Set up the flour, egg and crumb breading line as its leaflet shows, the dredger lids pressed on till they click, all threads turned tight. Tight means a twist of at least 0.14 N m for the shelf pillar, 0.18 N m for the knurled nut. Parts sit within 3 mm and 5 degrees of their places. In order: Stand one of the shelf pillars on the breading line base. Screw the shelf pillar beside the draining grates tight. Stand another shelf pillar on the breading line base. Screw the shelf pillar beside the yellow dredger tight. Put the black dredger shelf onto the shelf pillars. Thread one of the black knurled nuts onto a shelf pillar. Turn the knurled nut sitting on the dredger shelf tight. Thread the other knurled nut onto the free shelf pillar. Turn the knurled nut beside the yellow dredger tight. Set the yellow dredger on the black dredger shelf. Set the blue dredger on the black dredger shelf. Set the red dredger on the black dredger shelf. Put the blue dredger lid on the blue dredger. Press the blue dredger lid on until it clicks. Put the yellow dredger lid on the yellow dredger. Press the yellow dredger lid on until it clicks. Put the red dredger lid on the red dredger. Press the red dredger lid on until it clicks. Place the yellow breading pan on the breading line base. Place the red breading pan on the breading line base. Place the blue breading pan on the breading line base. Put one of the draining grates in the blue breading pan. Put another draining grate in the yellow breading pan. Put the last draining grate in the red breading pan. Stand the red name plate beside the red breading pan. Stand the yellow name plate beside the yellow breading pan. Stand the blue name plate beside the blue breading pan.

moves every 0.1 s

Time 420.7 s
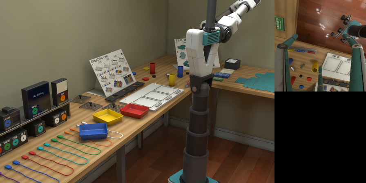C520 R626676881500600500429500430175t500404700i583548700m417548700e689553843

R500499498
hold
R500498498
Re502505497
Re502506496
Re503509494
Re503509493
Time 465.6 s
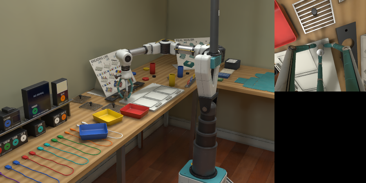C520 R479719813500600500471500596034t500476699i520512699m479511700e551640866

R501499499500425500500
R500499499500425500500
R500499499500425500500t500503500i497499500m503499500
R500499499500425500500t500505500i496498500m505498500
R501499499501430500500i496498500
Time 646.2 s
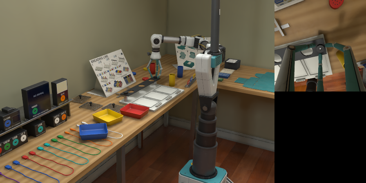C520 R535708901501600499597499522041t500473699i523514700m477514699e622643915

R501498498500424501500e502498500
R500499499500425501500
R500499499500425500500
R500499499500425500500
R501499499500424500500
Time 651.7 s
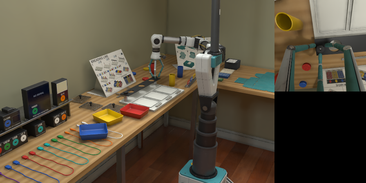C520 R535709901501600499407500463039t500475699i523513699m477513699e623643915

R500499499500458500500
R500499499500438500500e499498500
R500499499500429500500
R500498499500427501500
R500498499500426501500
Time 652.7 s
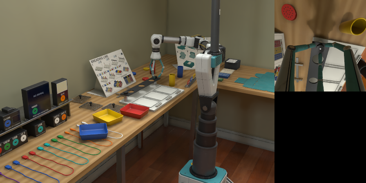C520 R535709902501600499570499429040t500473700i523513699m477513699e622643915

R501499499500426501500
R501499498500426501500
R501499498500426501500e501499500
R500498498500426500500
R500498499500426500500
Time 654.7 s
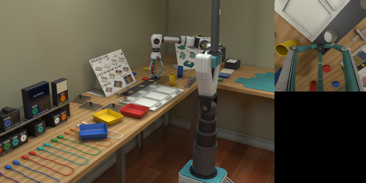C520 R535709901500600500406500533029t500480700i518511700m482510699e623642915

Rt500519493i478486490m521488491
R501499499500508500500t500516494i481488492m518490493
R500499499500528500500t500514495m517491494
R500499499500549500500t500514495i481489492m518490493
R500498499500562500500t500516495i479488492m519489493
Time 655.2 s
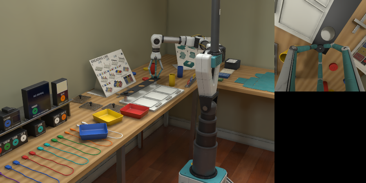C520 R535709901501600499417501556026t500482698i517510699m483509698e623642915

R500498499500566500500t500519494i476486490m523487491
R500499499501567500500t500523492i472484488m527485489e500499500
R500499499501568500500t500525491i469482486m530484487
R500499499501568500500
R500499499500568500500t500524491i470483486m529485487
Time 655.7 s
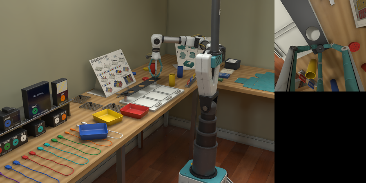C520 R535709901500600500509500600025t500482698i517510699m483509698e623642915

R500499499500567500500m529485488
R500499499500567500500
R500499499500568500500e500499500
R500499500500568500500i470482486m531485487
R500499500500568499500
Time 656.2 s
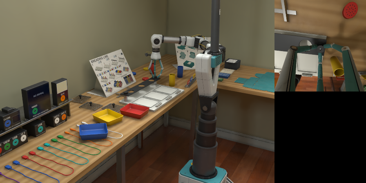C520 R535709901500600499587500549025t500483698i516510699m483509698e623643915

R501499500500568499500
R501499499501568499500
R501499499501562500500
R501499499501549500500
R501499499500537500500
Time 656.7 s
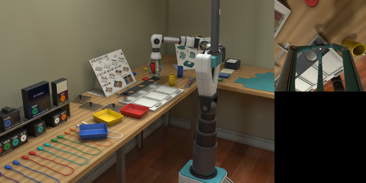C520 R535709901500600500594500465025t500483698i517510699m483510698e623643915

R501499499500529500500i469481485m531484486e500498500
R501499499500526500500t500521493i471482486m530485487
R501498499500524500500t500515496i478487491m522489492
R501499499500524500500
R500499499500524499500
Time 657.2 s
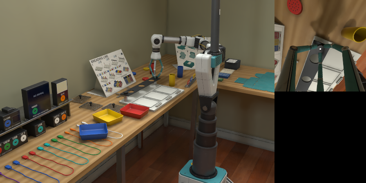C520 R535709902500600499574500433025t500482698i517510699m483510699e623643915

R500499499500524499500
R500499499500524500500t500515496i479487492m522490492
R501498499501524500500
R501498498501525500500t500514496i480488492m521491493
R501499498500525500500t500513496i481488492m519491493
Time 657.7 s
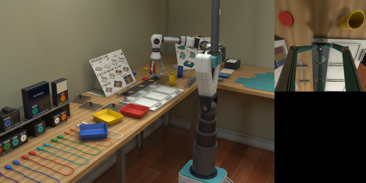C520 R535709902500600500546500411025t500482699i517510699m483510699e623643915

R500499499500525500500t500512496i482489492
R500499499500524500500i482490493m518492494
R500499499500524500500t500511497m517492494
R500498498500524500500i481489493m518491494
R501498498500524500500t500512496m518491493
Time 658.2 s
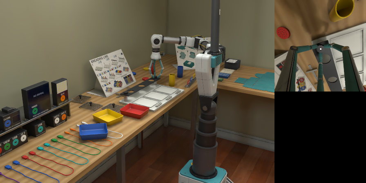C520 R535709902500600499512499401026t500482699i517510699m484510699e623644915

R501499498500524500500
R500499498500524500500e500498500
R500499499500524500500
R500498499501525500500i479489492m518490493
R501499498501525500500
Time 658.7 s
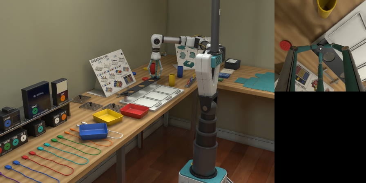C520 R535709902500600500476500403026t500482699i517511699m484510698e623643915

R501499498500524500500t500513496m519490493
R501499498500524500500
R500499499500524500500
R500499499500525499500m519491493
R500499499500524499500
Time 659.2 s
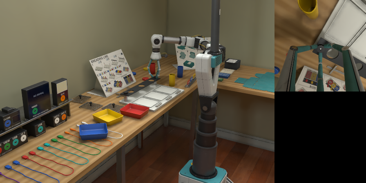C520 R535709902500600500447500415025t500482699i517511699m484510698e623643915

R500499498500524500500
R500499498500524500500
R501499498500525500500
R500499499500525500500
R500499499500524500500
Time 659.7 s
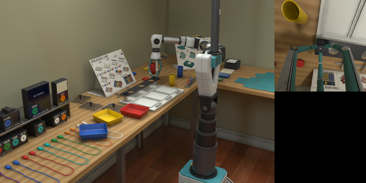C520 R535709901500600499420500440026t500482699i517511699m484510698e623644915

R500499499501524500500
R500499499501521500500
R500499498500514500500
R500499499500507500500
hold
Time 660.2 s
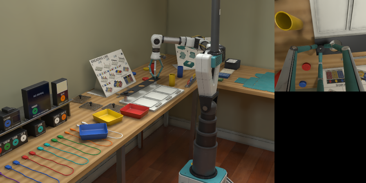C520 R535709902500600499407500463025t500482699i518510699m484510698e623644915

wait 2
Rt500507498i487494496m512494496
Rt500501500i498499500m502499500
Rt500499500i501500500m499500500
Rt500499500i501501500m499501500
Rt500498500i501501500m498501500
Rt500498500i502501500m498501500
Rt500494500i504502500m496502500
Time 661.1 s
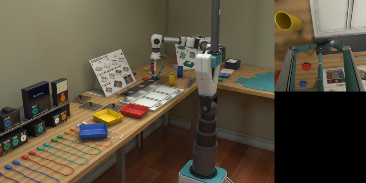C520 R535709902500600500407500463032t500479699i520512699m481512699e623644915

Ri503502500
R501498498m497501500
hold
R500498498500492500500t500499500e500497500
R500498498500471500500
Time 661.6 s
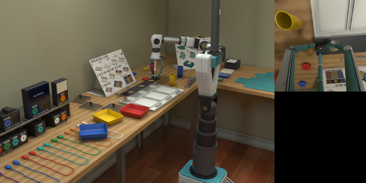C520 R535709902500600500409500459040t500473699i523514699m477513699e623644915

R500498498500450500500
R500498498500437500500
R500498499500433500500
R500499499500431500500
R501499499500431500500e501499500
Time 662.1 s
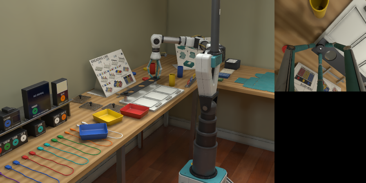C520 R535709902501600500476500403041t500473699i523514699m477513699e622643915

R501499498500431501500
R501498498500431501500
R500498498500431501500
R500499499500431500500
R500499499500431500500
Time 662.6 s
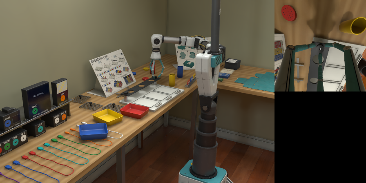C520 R535709902500600500561500421041t500473699i523514699m477513699e623643915

R500499499500430500500e502498501
R501498498500430500500
R501498498500431500500
R501498498500431500500
R500499499500431501500
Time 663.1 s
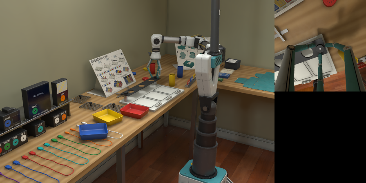C520 R535709901501600500598499518041t500473699i523514699m477513699e623643915

R500499499500431501500
R500499499500431501500e502499500
R500499498500431500500
R501499498500430500500t500503500i497498500m503499500
R500499498500430500500t500504500i496497500m503498500
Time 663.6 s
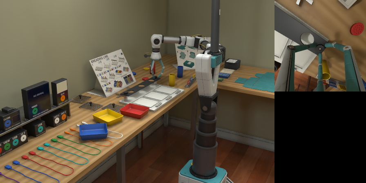C520 R535709901500600500547500588040t500474699i523513699m478513699e623642915

R500499499500439500500
R500498499500460500500t500504500i496498500m503498500
Rt500504500i496498500
R501498499500494500500t500504500m503498500
Rt500502500i497498499m502499500
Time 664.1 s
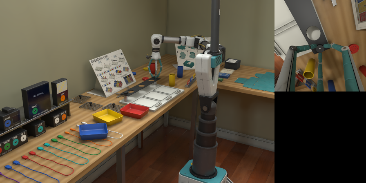C520 R535709902500600500493500600029t500479699i518510700m482510699e623643915

R501499499t500514495i482489493m517490494
Rt500525490i468482485m530483486
R500499498500506500500t500527490i466481484m532482485
R500498499500514500500t500525490
R500498499500521500500i466481484m532482485
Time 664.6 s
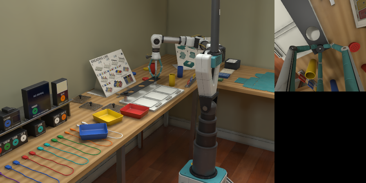C520 R535709901500600500498500600025t500482698i516509699m483509698e623643915

R500499499500524500500t500519493i473485488m526486489
R500499499500525500500i472485488
R500499499500525500500i472484488m527485489e501498500
R501498499501524500500t500518495i474485489m525487490
R501498499501524500500
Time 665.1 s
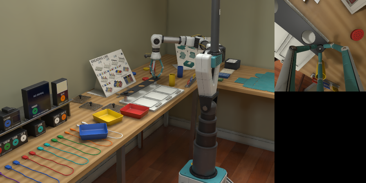C520 R535709901500600500536500593025t500481698i516509699m483509698e623642915

R501499499501524500500
R500499499500524500500
R500499499500524500500t500518494i475487489m524488490
R500499499500524500500
R500499498500524500500
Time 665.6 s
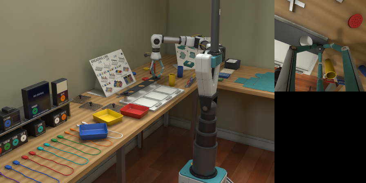C520 R535709902500600500566500575025t500481698i516509699m483509698e623643915

R500499498500524500500
R500498498500524500500
R501498499500525500500
R501498499500525500500
R501499499500524500500
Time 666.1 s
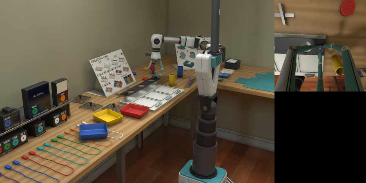C520 R535709902500600499588500547025t500481698i516509699m483510698e623643915

R500499498500524500500
R500499498501524500500
R500499498501524500500
R500498498500524500500e500497500
R500498499500524500500
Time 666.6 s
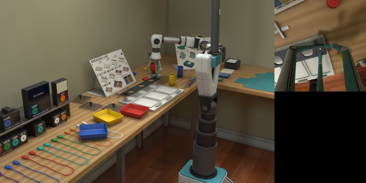C520 R535709901500600500599500517025t500481698i516509699m483510698e623643915

R500498499500524500500
R501499499500524500500
R500499499500524500500
R500499498500524500500
R500499498500525499500
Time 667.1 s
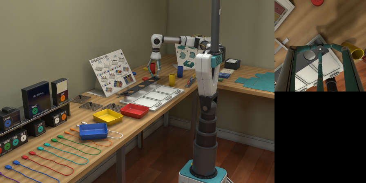C520 R535709902500600499598500482025t500481698i516510699m483510698e623643915

R500499498500525499500
R500499499500524500500t500517495i474487490m525488490
R501499499501524500500
R501498499501524500500
R500499498500524500500
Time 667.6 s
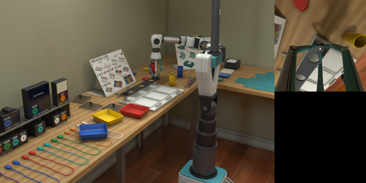C520 R535709902500600500586500449025t500482698i516510699m483510698e623643915

R500499498500524500500
R500499499500524500500t500515495i475487489m524488490
R501498499500524500500
R500499499500524500500
R500499498500524500500
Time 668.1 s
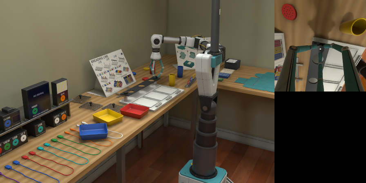C520 R535709902500600499560499420025t500482698i516510699m483510698e623643915

R500499498500524500500
R500499498501524500500e500498500
R500499499501525500500
R500498499500525500500
R500499499500524500500
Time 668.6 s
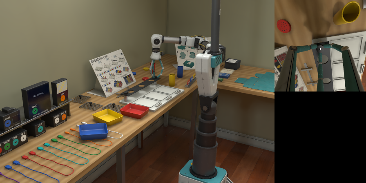C520 R535709901500600500528500404025t500482698i517510699m483510698e623643915

R500499499500524500500
R500499499500524500500
R500499499500524500500t500516495i473487489m525487490
R500499499500524500500
R500499499500524500500
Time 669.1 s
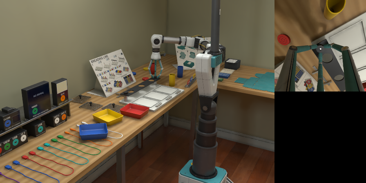C520 R535709902500600499493499400025t500482698i517510699m484510698e623643915

R500499499500524500500t500518494i470485487m528485488
R500499499500524500500t500521493i467483485m531484486
R500499499501525500500t500524492i464481483m534482484
R500499499501525499500t500523492i464482483
R500499498501524499500i465482484e499499500
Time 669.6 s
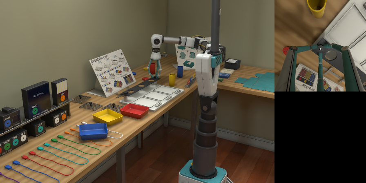C520 R535709902500600500459500409025t500482698i517510699m484510698e623644915

R500499498500524500500t500522492i466483484m533482484
R500499499500524500500
R500499499500524500500t500521493m532483485
R500499499500524500500t500516495i472487488m526487489
R500499499500524500500t500515496i473488489m525487490
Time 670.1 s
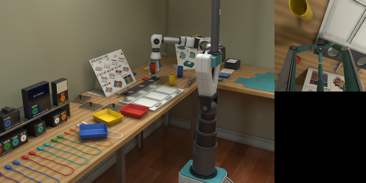C520 R535709901501600499430500429025t500482698i517510699m484510698e622644915

R500499499500524500500t500518494i469486487m528486488
R500499499500524500500t500521493i466484485m531484486
R500499499501525500500t500522492i465483484m532483485
R500499499501524500500
R500499499500518500500t500521493i466484485e500498500
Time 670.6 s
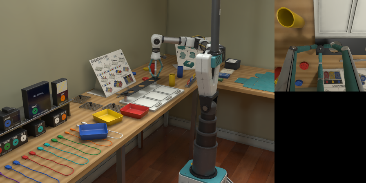C520 R535709902500600500410500457025t500482698i517510699m484510698e623644915

R500499499500510500500
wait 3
Rt500513496i479490492m520490492
Rt500502499i496498499m503498499
Rt500499500i501500500m499500500
Rt500499500i501501500m499501500
Rt500498500i501501500m499501500
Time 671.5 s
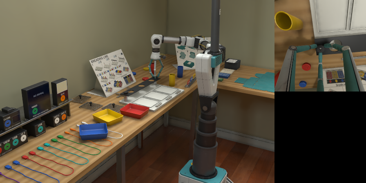C520 R535709902500600500407500462030t500480698i519511699m482511699e623643915

Rt500498500i501501500m498501500
Rt500496500i502502500m497501500
Rt500498500
Rt500498500i502501500m498501500
Rt500498501i502501500m498501501
R500498498500491500500
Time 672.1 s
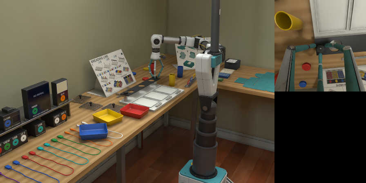C520 R535709902500600500407500462038t500475699i522513699m478513699e623643915

R500498498500469500500t500498501
R500498498500446500500m499500500
R500498498500431500500t500499500
R500498499500425501500
R500498499500424501500
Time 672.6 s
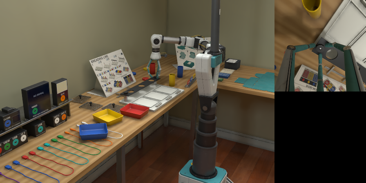C520 R535709902500600499464500407041t500473699i523514699m477513699e622643915

R501499499500424501500e501498500
R501499498500424500500
R501499498500424500500
R500498498500424500500
R500499499500424501500
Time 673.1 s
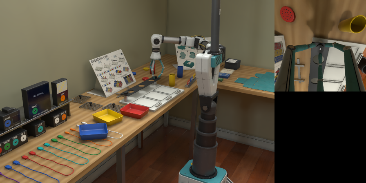C520 R535709902501600499567499425041t500473699i523514699m477513699e623643915

R500498499500424501500
R501499499500424501500e503498501
R501498498500424500500
R500499498500423500500
R500498498500423500500
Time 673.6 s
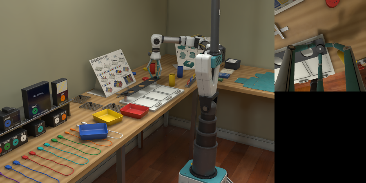C520 R535709901501600499597500526041t500473699i523514699m477513699e623643915

R500498499500424501500
R501499499500424501500
R501499499500424501500t500504500i496498500m504498500e502499500
R500499499500424500500t500505500i496497500
R500498498500433500500t500505500i496497500m504498500
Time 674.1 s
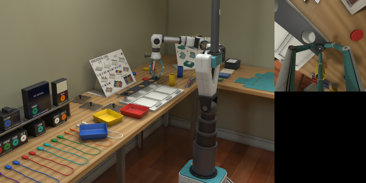C520 R535709902500600500532500595034t500477699i520512699m480512699e623642915

R500499498500455500500t500505500i496497500m504498500
Rt500505500i496498500m504498500
Rt500503499i496498499m504497499
Rt500515494i481489492m519489492
Rt500526490i468482485m532481485
